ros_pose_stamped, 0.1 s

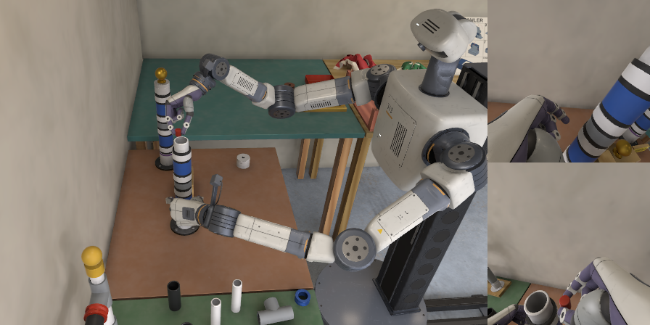R 739 -127 338, 8 67 -74, 99 -11 1, 3, tips 14 34 124, 15 61 126, 7 45 63, -10 43 56, -22 42 51. L 735 -21 165, -8 -87 -49, -100 9 -1, 43, tips 15 -7 125, 15 -86 125, 6 -43 74, -10 -40 66, -21 -39 60. Camera 783 916 1015, -18 -78 -61, -98 19 5
right_pose: {position: {x: 0.7388, y: -0.1268, z: 0.3379}, orientation: {x: -0.695, y: -0.622, z: -0.273, w: 0.237}}
right_gripper: {position: 0.0033}
right_thumb: {thumb_x: 0.0136, thumb_y: 0.0344, thumb_z: 0.1239}
right_index: {index_x: 0.0154, index_y: 0.0606, index_z: 0.1255}
right_middle: {middle_x: 0.0067, middle_y: 0.0449, middle_z: 0.0631}
right_ring: {ring_x: -0.0100, ring_y: 0.0433, ring_z: 0.0562}
right_little: {little_x: -0.0220, little_y: 0.0421, little_z: 0.0512}
left_pose: {position: {x: 0.7351, y: -0.0205, z: 0.1645}, orientation: {x: 0.580, y: -0.639, z: 0.341, w: 0.372}}
left_gripper: {position: 0.0430}
left_thumb: {thumb_x: 0.0154, thumb_y: -0.0067, thumb_z: 0.1247}
left_index: {index_x: 0.0151, index_y: -0.0861, index_z: 0.1251}
left_middle: {middle_x: 0.0061, middle_y: -0.0433, middle_z: 0.0745}
left_ring: {ring_x: -0.0098, ring_y: -0.0402, ring_z: 0.0664}
left_little: {little_x: -0.0214, little_y: -0.0394, little_z: 0.0596}

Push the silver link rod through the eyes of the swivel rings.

right_pose: {position: {x: 0.7365, y: -0.1271, z: 0.3389}, orientation: {x: -0.695, y: -0.621, z: -0.271, w: 0.240}}
right_gripper: {position: 0.0000}
right_thumb: {thumb_x: 0.0146, thumb_y: 0.0529, thumb_z: 0.1171}
right_index: {index_x: 0.0193, index_y: 0.0391, index_z: 0.1168}
right_middle: {middle_x: 0.0066, middle_y: 0.0450, middle_z: 0.0631}
right_ring: {ring_x: -0.0101, ring_y: 0.0435, ring_z: 0.0560}
right_little: {little_x: -0.0216, little_y: 0.0421, little_z: 0.0513}
left_pose: {position: {x: 0.7382, y: -0.0343, z: 0.1609}, orientation: {x: 0.578, y: -0.632, z: 0.352, w: 0.378}}
left_gripper: {position: 0.0432}
left_thumb: {thumb_x: 0.0153, thumb_y: -0.0064, thumb_z: 0.1245}
left_middle: {middle_x: 0.0060, middle_y: -0.0430, middle_z: 0.0742}
left_ring: {ring_x: -0.0098, ring_y: -0.0397, ring_z: 0.0659}
left_little: {little_x: -0.0212, little_y: -0.0394, little_z: 0.0595}
